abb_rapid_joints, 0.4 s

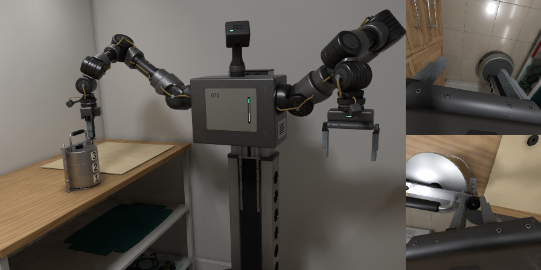R joints 11 128 -22 120 -63 27 -5, 292 -579 1048, 0 0 -100, -86 -50 0, 27. L joints -26 132 25 105 -70 33 130, 451 475 1083, 0 0 -100, 0 -100 0, 110. Torso joints 695. Base. Camera 1528 587 1368, -87 -45 -21, -45 89 -4
T_ROB_R: MoveAbsJ [10.8,127.7,-21.7,120.0,-63.3,27.4,-4.5], vmax, fine, tool0;
T_ROB_R: g_MoveTo 26.5;
T_ROB_L: MoveAbsJ [-26.5,132.2,24.9,105.3,-70.5,33.2,130.2], vmax, fine, tool0;
T_ROB_L: g_MoveTo 110.0;
Set_torso [694.7];
Set_base [0.0,0.0,0.0];

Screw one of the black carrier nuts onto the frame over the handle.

T_ROB_R: MoveAbsJ [11.3,125.8,-19.9,119.9,-66.4,26.9,48.3], vmax, fine, tool0;
T_ROB_R: g_MoveTo 10.0;
T_ROB_L: MoveAbsJ [-26.7,132.2,24.9,105.2,-70.3,33.0,130.2], vmax, fine, tool0;
Set_torso [695.9];
